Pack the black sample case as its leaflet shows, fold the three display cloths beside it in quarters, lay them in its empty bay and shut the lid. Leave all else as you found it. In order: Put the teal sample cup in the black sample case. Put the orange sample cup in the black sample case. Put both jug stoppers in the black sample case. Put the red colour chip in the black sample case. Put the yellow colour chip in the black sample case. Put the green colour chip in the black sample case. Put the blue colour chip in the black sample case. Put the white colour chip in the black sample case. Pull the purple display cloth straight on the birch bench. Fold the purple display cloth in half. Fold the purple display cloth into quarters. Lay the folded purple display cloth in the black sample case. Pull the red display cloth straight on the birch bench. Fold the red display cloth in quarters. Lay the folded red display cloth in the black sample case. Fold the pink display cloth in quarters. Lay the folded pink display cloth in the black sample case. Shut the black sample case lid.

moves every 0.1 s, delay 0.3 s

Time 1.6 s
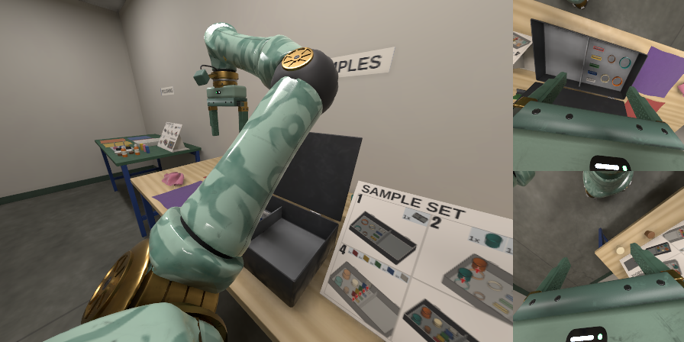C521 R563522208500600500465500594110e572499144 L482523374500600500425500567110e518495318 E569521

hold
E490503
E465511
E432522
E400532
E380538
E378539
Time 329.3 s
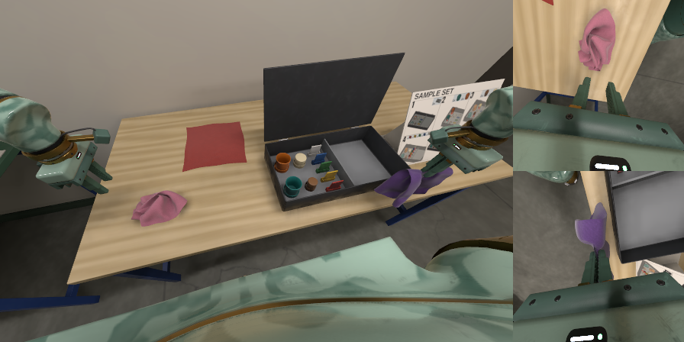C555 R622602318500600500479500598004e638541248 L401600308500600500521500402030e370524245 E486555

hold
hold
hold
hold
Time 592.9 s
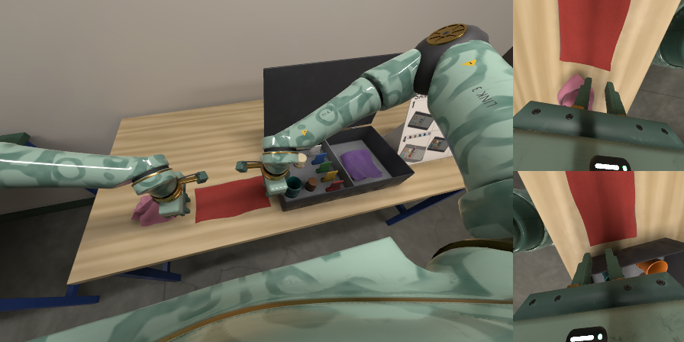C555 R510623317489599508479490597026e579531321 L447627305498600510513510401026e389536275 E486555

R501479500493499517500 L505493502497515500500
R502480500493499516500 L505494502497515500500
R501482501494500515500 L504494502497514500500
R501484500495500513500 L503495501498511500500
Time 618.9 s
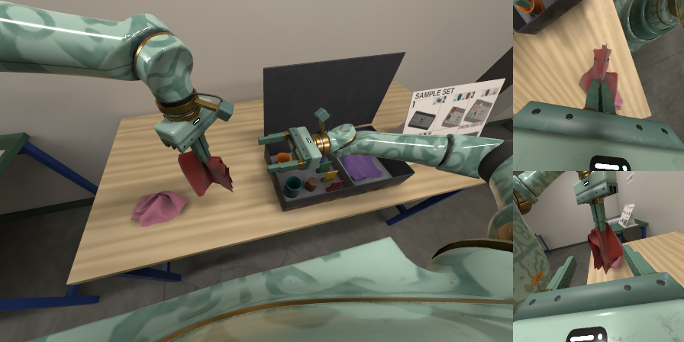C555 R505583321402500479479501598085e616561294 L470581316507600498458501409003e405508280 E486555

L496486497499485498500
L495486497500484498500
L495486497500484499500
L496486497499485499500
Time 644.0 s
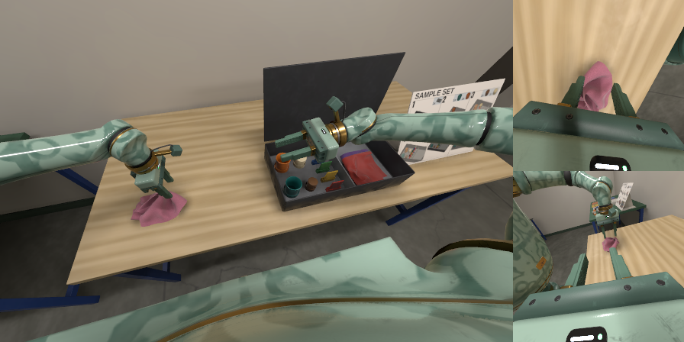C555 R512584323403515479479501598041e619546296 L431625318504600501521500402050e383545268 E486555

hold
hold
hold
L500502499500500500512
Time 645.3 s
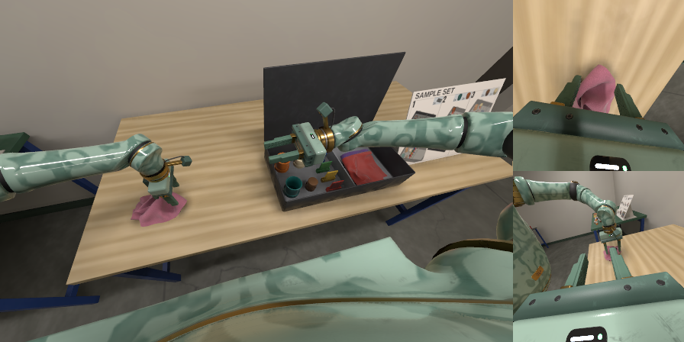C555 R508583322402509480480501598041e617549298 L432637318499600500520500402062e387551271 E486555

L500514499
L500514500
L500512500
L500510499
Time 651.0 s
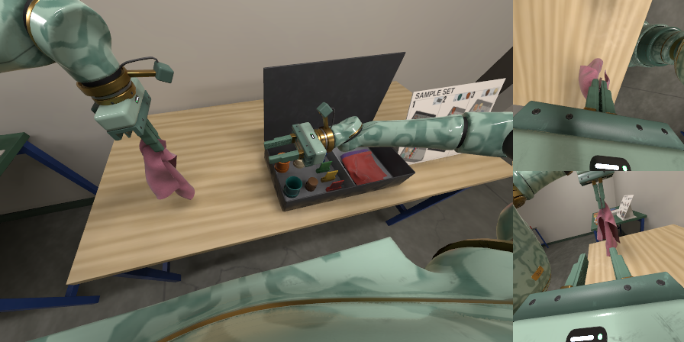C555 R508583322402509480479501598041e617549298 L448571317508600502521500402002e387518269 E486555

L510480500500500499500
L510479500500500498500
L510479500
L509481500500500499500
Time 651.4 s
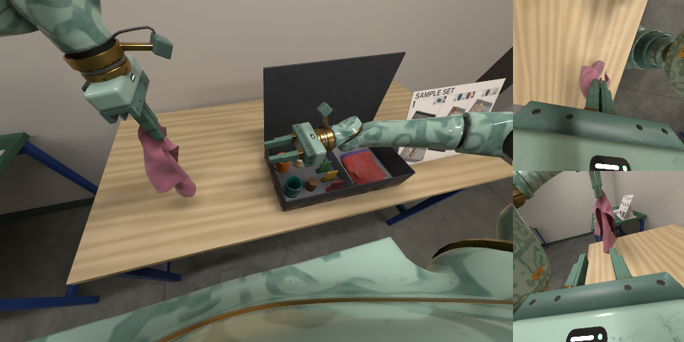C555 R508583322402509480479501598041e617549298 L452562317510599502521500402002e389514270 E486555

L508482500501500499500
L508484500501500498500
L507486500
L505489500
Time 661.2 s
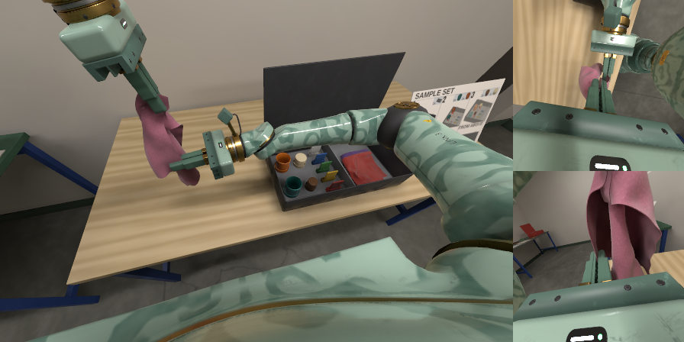C555 R453577308405502468468501595002e576561319 L459548317514599503521500402002e395507272 E486555

R502499500501500499500 L499500500500500498500
R504498501501500498500 L498500499501500496500
R507497502502500496500 L497501498501499494500
R511495502502500494500 L496501498502499492500
R516493503503500491500 L494502498503500489500
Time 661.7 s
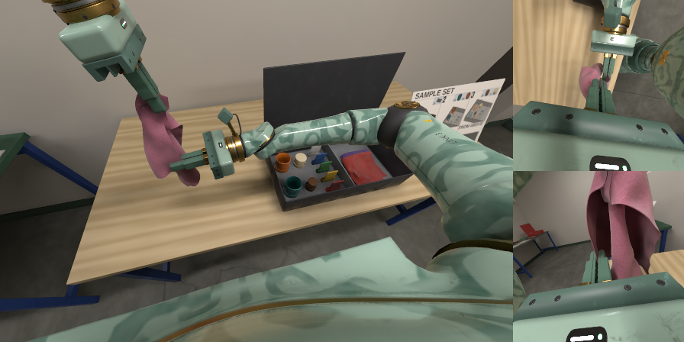C555 R454577308405503468468500595002e576559319 L458548317515599503521500402002e393508271 E486555

R519492504504499489500e511453504 L493503498503500486500
R521491505505499488500e509445502 L492503497503500484500
R522490506505498487500e509443498 L491503497503500483500
R522489506506497486500e503445495 L493503498504500484500
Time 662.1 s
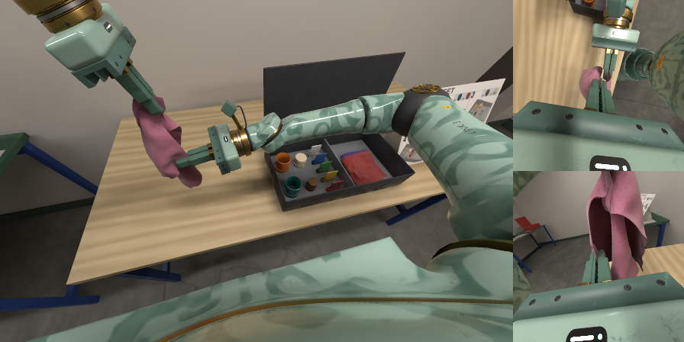C555 R459575309406514469469500595002e581545321 L456549317529596507522500402002e385515266 E486555

R520489506506496487500e498444492 L495502498503500485500e483519481
R517490505507494487500e492447490 L497502499503500487500e489517485
R513488505508492487500e488451489 L499502499503500488500
R511489505508490487500 L501503500502500490500
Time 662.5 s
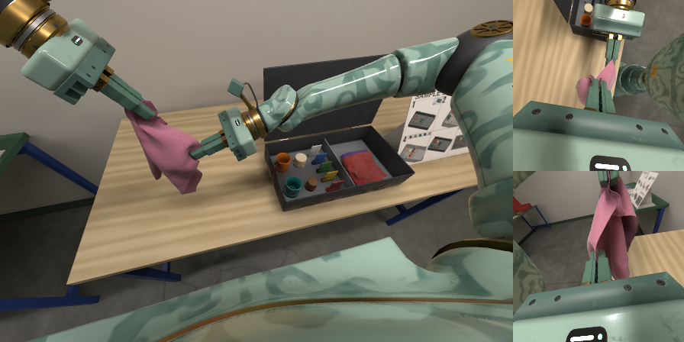C555 R469570311411534468466499594002e583522319 L453550316551586511522500402002e376525258 E486555

R509489505509489487500 L502502500502500491500
R508490505509489487500 L504502500502500492500
R508489505509489488500 L504503500502500492500
R508488505508488488500e483481492 L504502501502500492500
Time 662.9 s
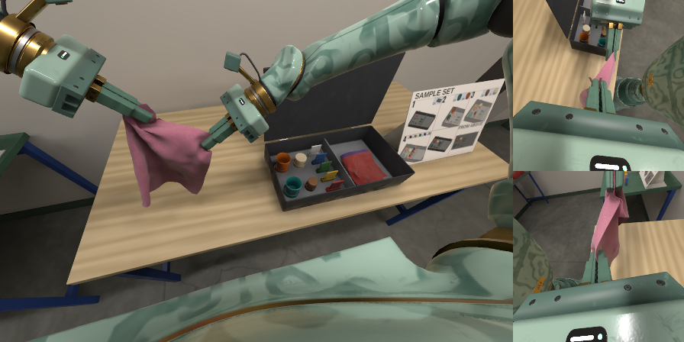C555 R474566314423553463454496589002e577504314 L453552316564575514522500402002e373532254 E486555

R508489505508488487500e485487494 L504502501502500492500
R508489505509489487500e485489495 L503502500502500492500
R508488505509489488500e485490495 L503502500502500492500
R508489505509488489500e485491495 L504502500501500492500
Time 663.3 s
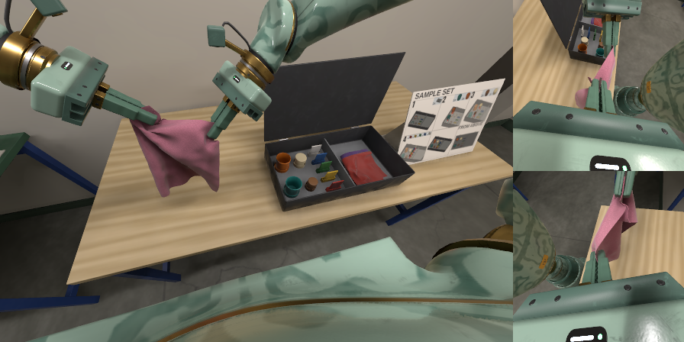C555 R478561316441570459439495579002e570495311 L454553316573567516521500402002e372537252 E486555

R508490505509488490500e484490494 L505502500501500493500
R507490506511489491500 L505501501501500494500
R507491505512489492500 L505501501501500495500
R507492505512488493500 L506501500501500497500
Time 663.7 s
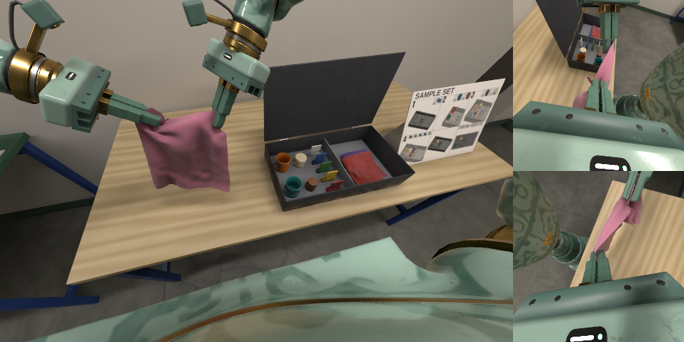C555 R481557318461584462426496567002e564490308 L456554317580557517521499402002e371541250 E486555

R506493505513488493500 L507501501501500498500
R506493505513488494500 L508501501501500498500
R505493504513488495500e498493493 L508501501501500498500
R505493504514489496500 L508500501500500498500
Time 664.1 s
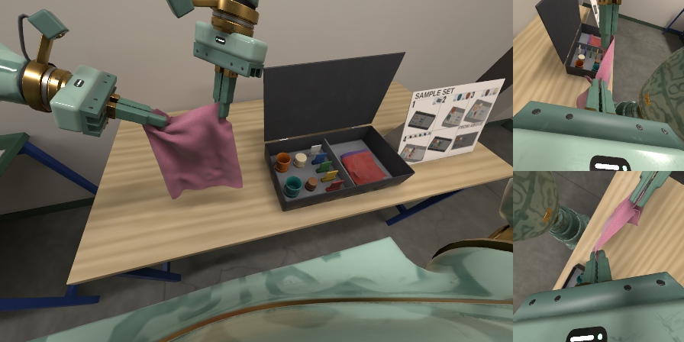C555 R484553321477593472415495553002e558484303 L459554317584552518521500402002e371543250 E486555

R505493505514489496500 L508500501
R505493505514488496500 L508500501501500499500
R504492505514488496500e500492491 L507500501501500498500
R504492505513488496500e502495494 L507500501
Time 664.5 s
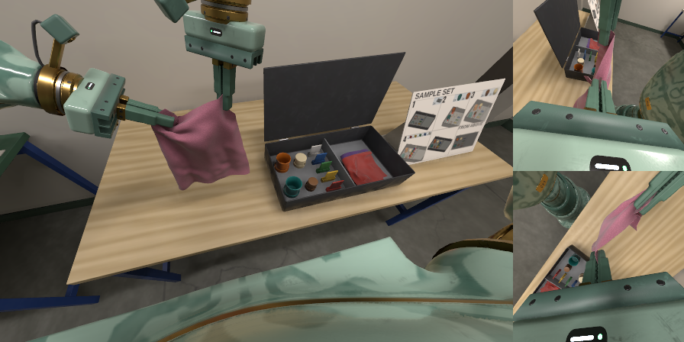C555 R486550323488599489407492536002e557480299 L462555318585549518521499402002e372545252 E486555

R504492505513489496500e501494493 L508501501500500499500
R504493505514489495500e502494493 L508501501500500498500
R504492505514488496500e504495495 L508501501
R504492505513488497500e506495494 L507501501501500499500
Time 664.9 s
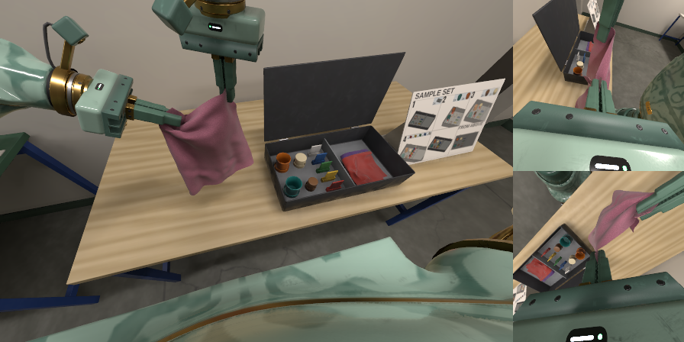C555 R488548325494600508402493518002e557477296 L465555318586547518521500402002e373546254 E486555

R504493505513488498500e508497496 L508501502501500499500
R503494505514488499500e512499499 L508501502
R503495505513488501500 L508502502500500499500
R504496506513488502500 L508503502
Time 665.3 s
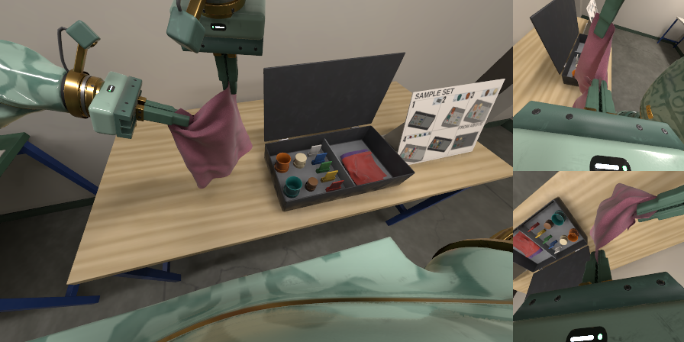C555 R489545328496596527400496499002e560476294 L469556319588544519521500402002e374547256 E486555

R504497506512488503500e520503500 L509503502500500499500
R503497505512487504500e524508505 L509503502
R503497505512487505500e525507504 L509504502
R504497505512487505500 L509504502500500499500
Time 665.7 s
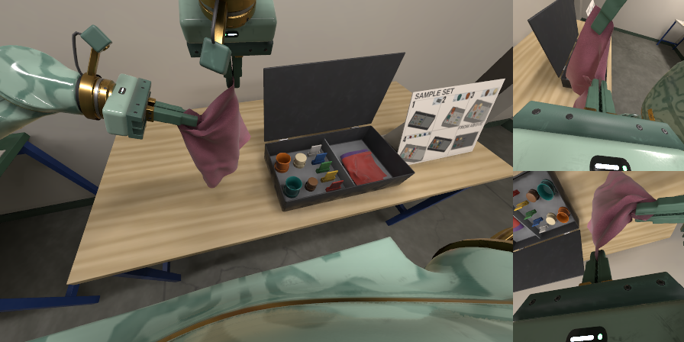C555 R490543331488589545402497480002e567476294 L472557320588543519521500402002e376548258 E486555

R504498504512487505500 L508504502
R503498504512487505500e524511504 L508503502
R503497504512487505500e525516508 L508503503501499500500
R503497504511488504500e524516507 L508503503
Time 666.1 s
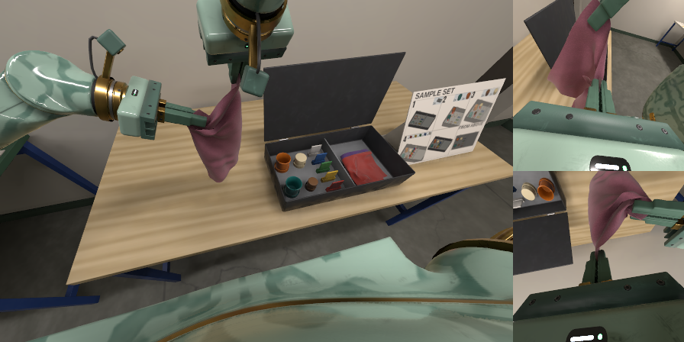C555 R492542333472578556408495461002e577478294 L476558321589541519521499402002e378550261 E486555

R502497503510489504500e520513504 L507503502
R502498502509491503500 L505503501500500500500
R502498502507493503500 L504502500
R501499501505495502500 L503502500
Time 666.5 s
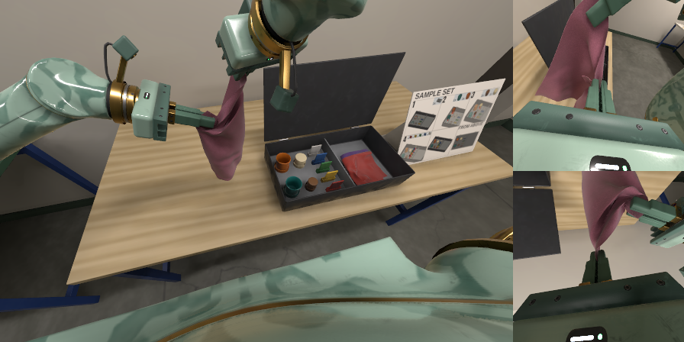C555 R493541335456565562417497444002e586485297 L480560323589541520522500402002e379550263 E486555

R501499500503497501500 L502501500500500500500
hold
hold
hold
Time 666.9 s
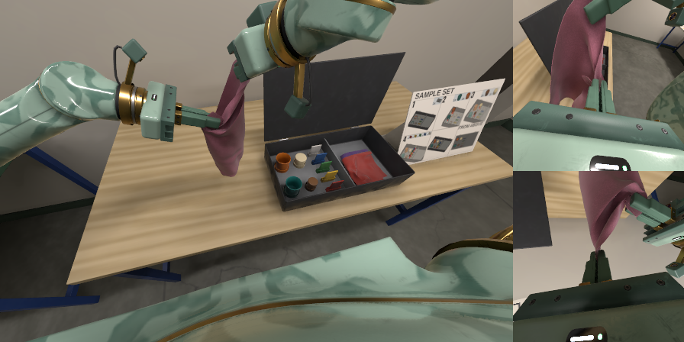C555 R493541336448558563423500436002e590488298 L482561323589541520522500402002e380551264 E486555

hold
hold
hold
hold
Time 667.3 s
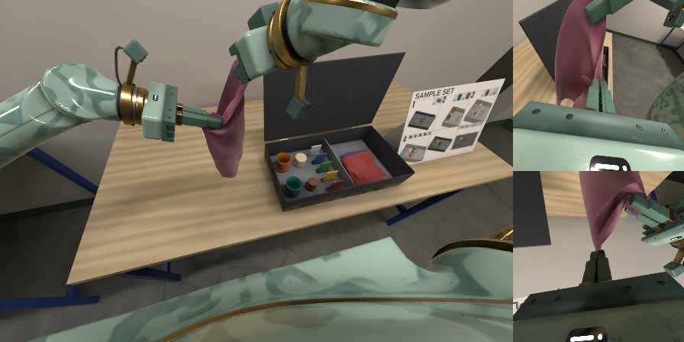C555 R493541336448557563423500436002e591488298 L482560323589540520522500402002e380551264 E486555

hold
hold
hold
hold
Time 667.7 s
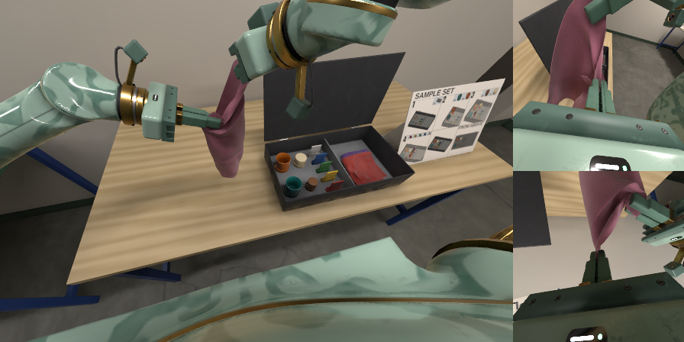C555 R493541336448557563423500436002e591488298 L482560323589540520522500402002e380551264 E486555

L500500499500501500533
L499500499
L498499499
L497498499
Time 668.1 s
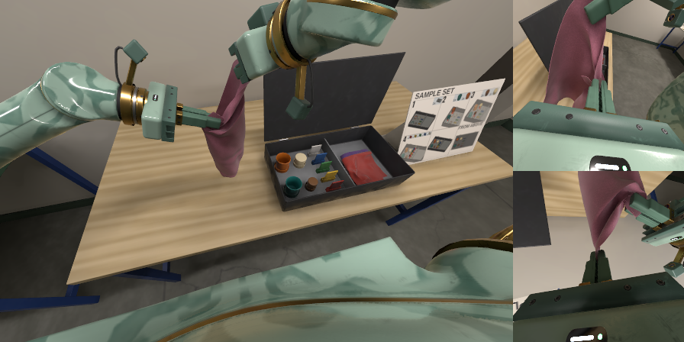C555 R493541336448557563423500436002e591488298 L482560323589540520522500402002e380551264 E486555

L493498497
L489499496
L484499495
R500499500 L480498494500500499500
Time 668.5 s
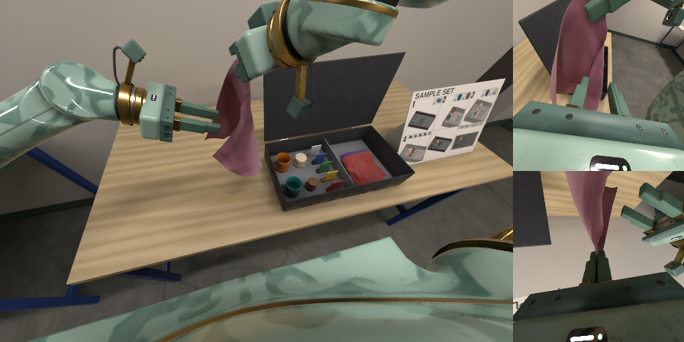C555 R493541336448557563423500436002e591488298 L481560323590540519521500402035e379551262 E486555

L479498493
L479500493500501498500
L480505493
L483509494501500498500
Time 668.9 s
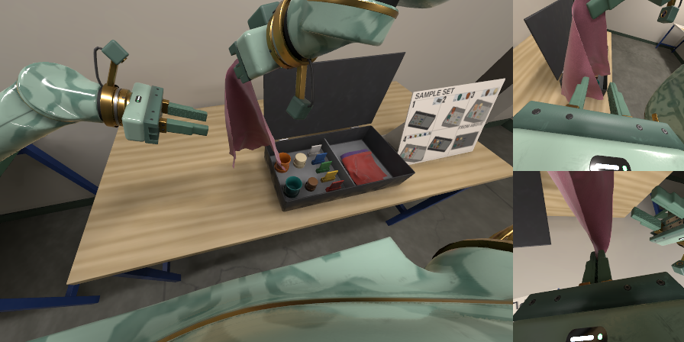C555 R493541336448557563423500436002e591488298 L473560321590540519521500402035e375552256 E486555

R500500499 L487516496
L490524497500500498500
L492528498500500498500e498510490
L493530498501500498500
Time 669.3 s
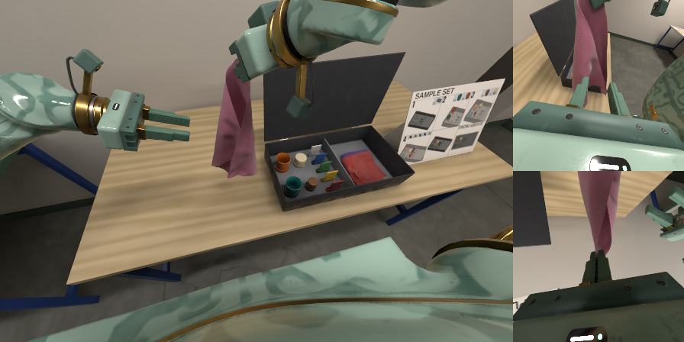C555 R493541336448557563423500436002e591488298 L465563318591537520521500402035e372554249 E486555

L494531498500500498500
L494530498500500498500
L494528498
L495524498500500499500
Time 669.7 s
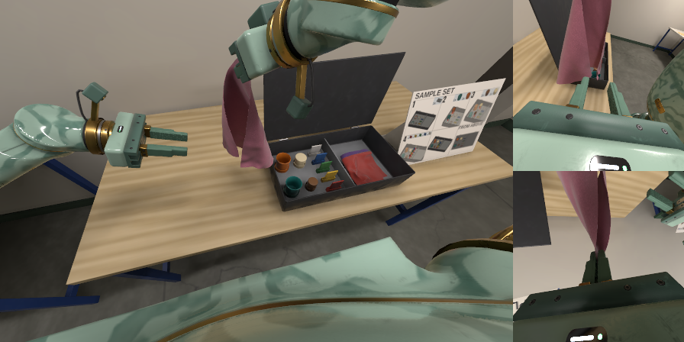C555 R493541336448557563423500436002e591488298 L461575318592534520521500402035e372560245 E486555

L497517499500500499500
L498510499
L499504499
L500501499500500500500
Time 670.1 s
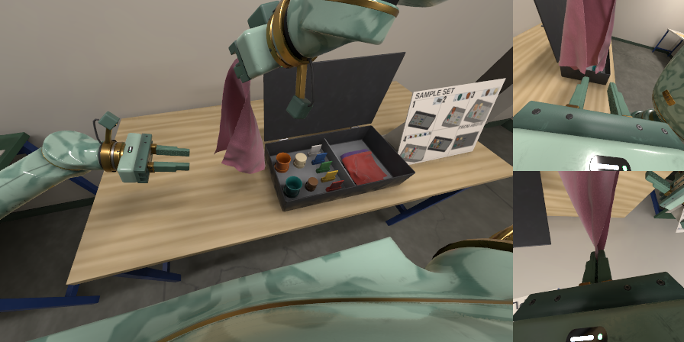C555 R493541336448557563423500436002e591488298 L459586317593532520521500402035e373565243 E486555

hold
hold
hold
hold
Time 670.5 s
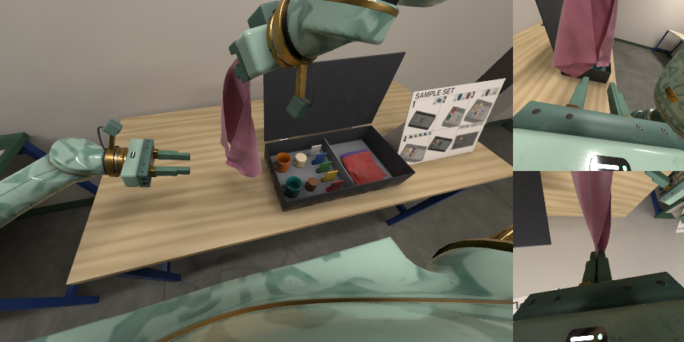C555 R493541336448557563423500436002e591488298 L459588317593531520521500402035e373565242 E486555

hold
hold
hold
hold
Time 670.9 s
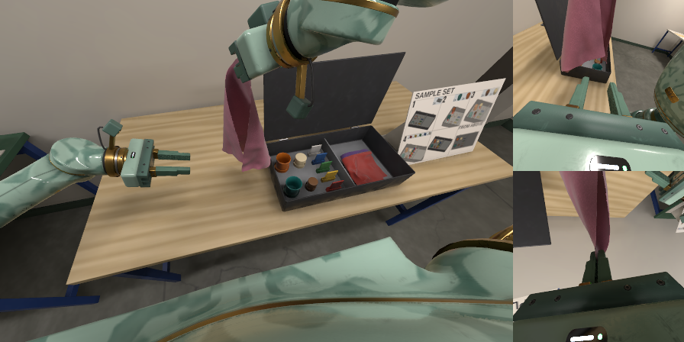C555 R493541336448557563423500436002e591488298 L459588317593531520521500402035e373565242 E486555

hold
hold
L500500500
hold
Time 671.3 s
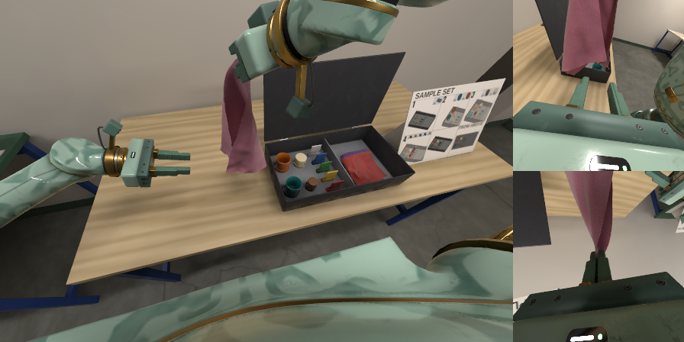C555 R493541336448557563423500436002e591488298 L459588317593531520521500402035e373565242 E486555

hold
hold
hold
hold
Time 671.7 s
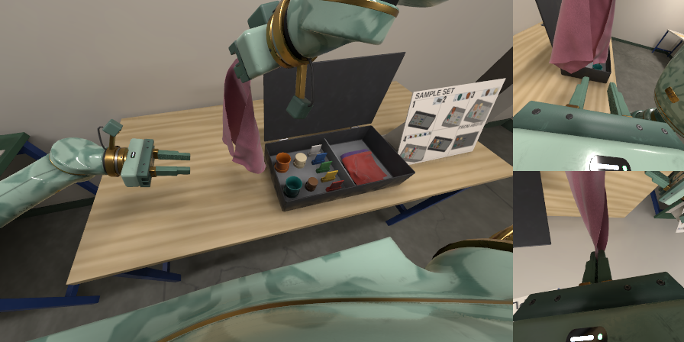C555 R493541336448557563423500436002e591488298 L459588317593531520521500402035e373565242 E486555

hold
hold
hold
hold
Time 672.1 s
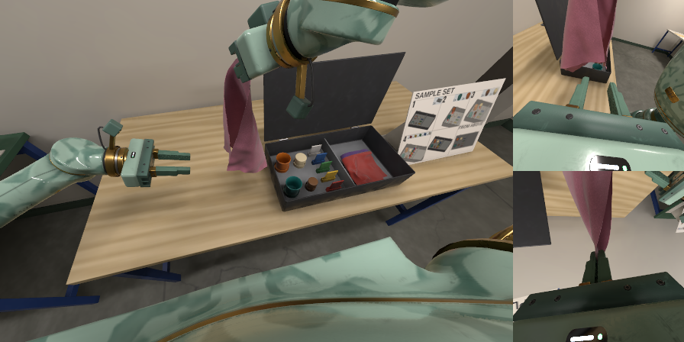C555 R493541336448557563423500436002e591488298 L459588317593531520521500402035e373565242 E486555

hold
hold
hold
hold
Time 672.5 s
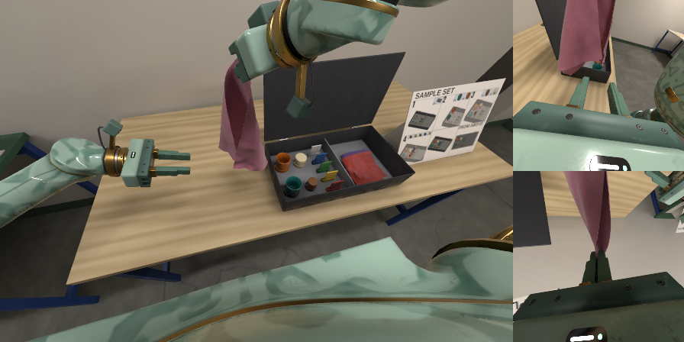C555 R493541336448557563423500436002e591488298 L459588317593531520521500402035e373565242 E486555

hold
hold
hold
hold
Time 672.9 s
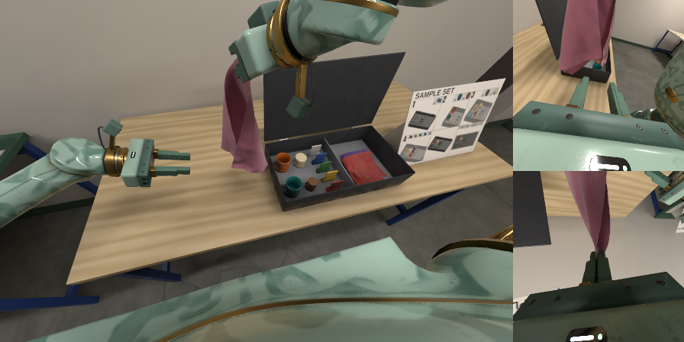C555 R493541336448557563423500436002e591488298 L459588317593531520521500402035e373565242 E486555

hold
hold
hold
hold
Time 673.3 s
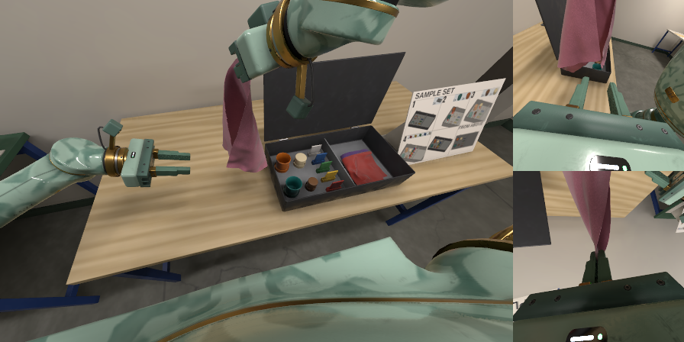C555 R493541336448557563423500436002e591488298 L459588317593531520521500402035e373565242 E486555

hold
hold
hold
hold
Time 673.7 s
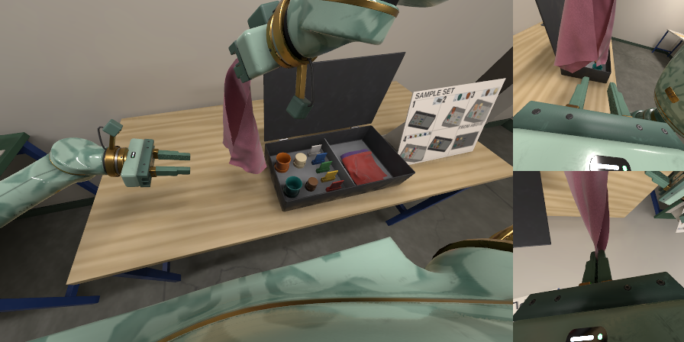C555 R493541336448557563423500436002e591488298 L459588317593531520521500402035e373565242 E486555

hold
hold
hold
hold
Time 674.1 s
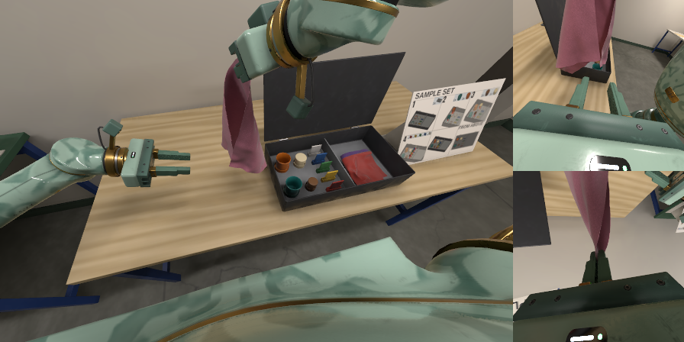C555 R493541336448557563423500436002e591488298 L459588317593531520521500402035e373565242 E486555

hold
hold
hold
hold
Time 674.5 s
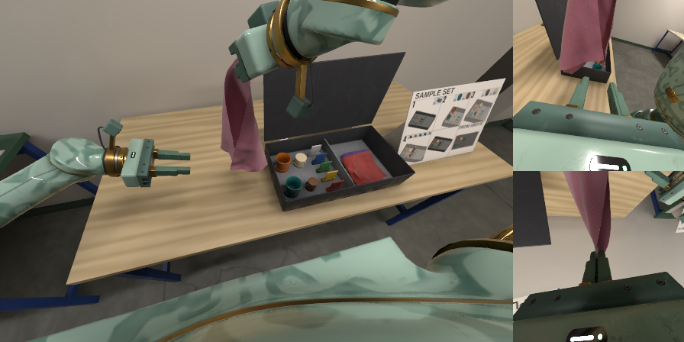C555 R493541336448557563423500436002e591488298 L459588317593531520521500402035e373565242 E486555

hold
hold
hold
hold
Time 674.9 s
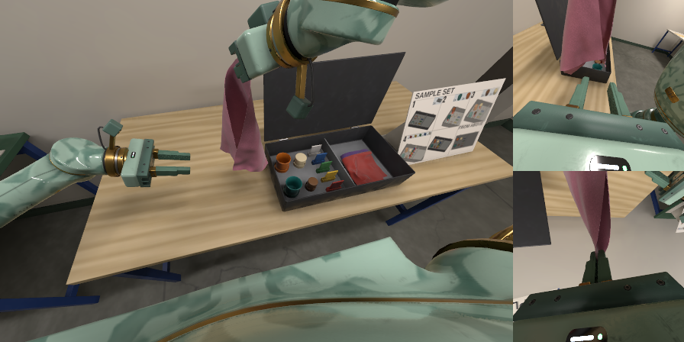C555 R493541336448557563423500436002e591488298 L459588317593531520521500402035e373565242 E486555

hold
hold
hold
hold
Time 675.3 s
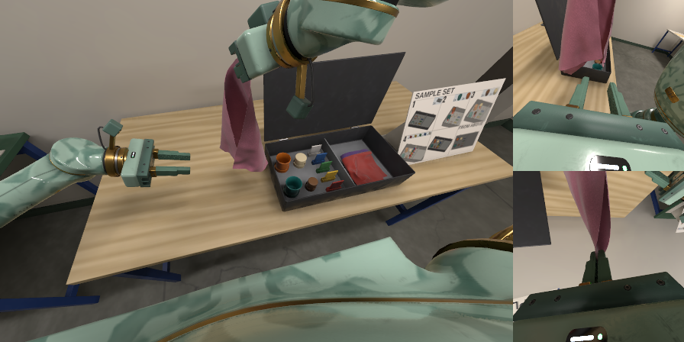C555 R493541336448557563423500436002e591488298 L459588317593531520521500402035e373565242 E486555

hold
hold
hold
hold
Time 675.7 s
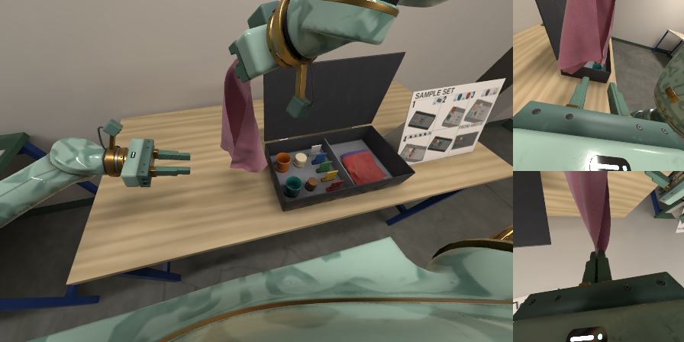C555 R493541336448557563423500436002e591488298 L459588317593531520521500402035e373565242 E486555

hold
hold
hold
hold
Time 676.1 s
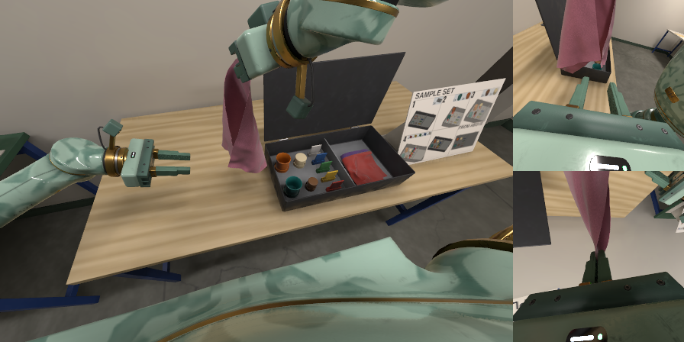C555 R493541336448557563423500436002e591488298 L459588317593531520521500402035e373565242 E486555

hold
hold
hold
L502500500500501500495
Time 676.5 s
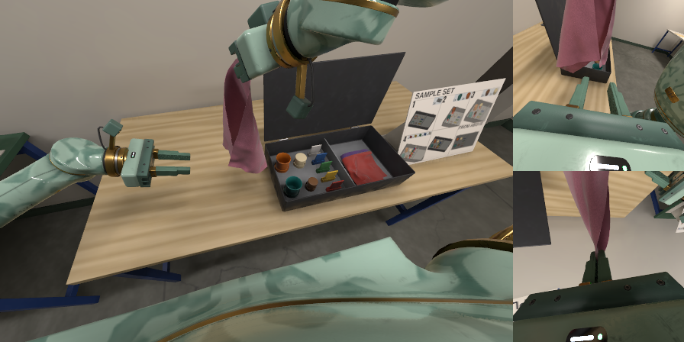C555 R493541336448557563423500436002e591488298 L459588317593531520521500402035e373565242 E486555

L504500501
L508501502500502501500
L511502502500503501500
L514502503500503501500
L515502504500503501500
L516503504500504501500
